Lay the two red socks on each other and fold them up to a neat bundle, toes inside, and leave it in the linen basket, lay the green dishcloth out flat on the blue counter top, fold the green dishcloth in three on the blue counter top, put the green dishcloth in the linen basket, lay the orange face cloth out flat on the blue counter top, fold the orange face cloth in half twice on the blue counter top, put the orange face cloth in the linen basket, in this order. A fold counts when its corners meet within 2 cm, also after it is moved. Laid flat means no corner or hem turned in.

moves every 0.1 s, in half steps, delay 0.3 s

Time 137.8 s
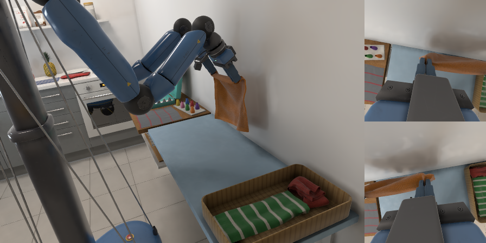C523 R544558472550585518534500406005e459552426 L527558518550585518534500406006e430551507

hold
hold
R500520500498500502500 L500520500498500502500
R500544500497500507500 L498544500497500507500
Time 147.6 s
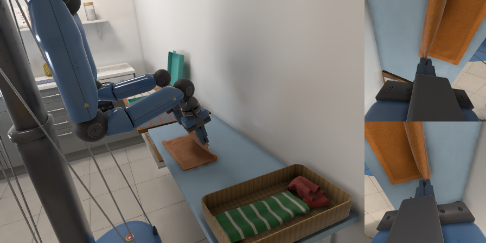C523 R508611454525596511589473537005e426561406 L486611507525596510411527463005e391561506

R500500500
hold
R489506498502500498500 L489504496501500496500
R474514490503498493500 L472512490505500491500
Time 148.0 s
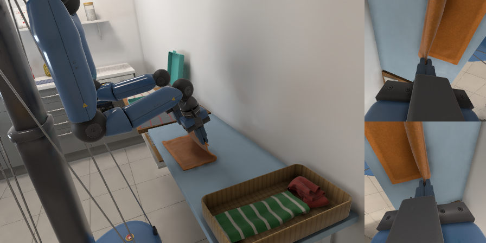C523 R508611454525596511589473537005e425561406 L485611507525596510411527463005e391561506

R459526482504498489500 L455524483506498489500
R446540479506498485500 L443538477506498487500
R448550482504500489500 L448550480504500489500
R463554486503500495511 L463554486501500494511
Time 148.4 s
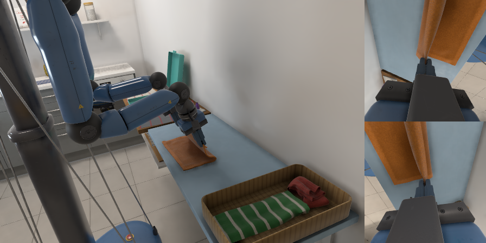C523 R503614452529595512587468538005e419561401 L480614505529595513413532463005e383561507

R480550491 L478550491
R491540495500500500525 L489540496500500500525
R494524499498500502500 L494524499499500504500
R493510497495500509500 L493508497496500511500
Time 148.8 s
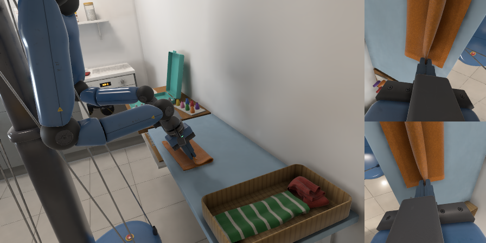C523 R494625449534593515585463537005e410559394 L471625501535593515415538463011e374560510

R491502497493500517500 L493502497493500517500
R491500497490500526500 L491500495490500524500
R489500496488500528500 L489500496486500529500
R487500494488500528500 L487502494486500529500
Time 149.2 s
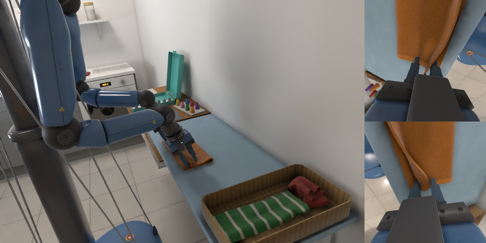C523 R493629448528595512587470538030e412560396 L470629501528595512413530462030e376560509

R478502489490500524500 L478502491490500524500
R469502487491500520500 L469502487491500520500
R463500484492500515500 L463500484494500515500
R459500482495500509500 L459500482497500509500
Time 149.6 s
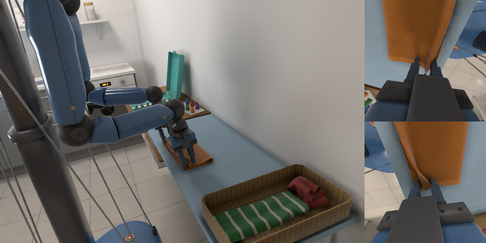C523 R490629447508600504591491540030e418561401 L466629499508600503409508460030e383561507

R461492482 L459492482499500504500
R465476485500500502503 L465476485500500502503
R476462502500510502500 L476462502498502498500
R488454524500526500509 L487452522491502497509
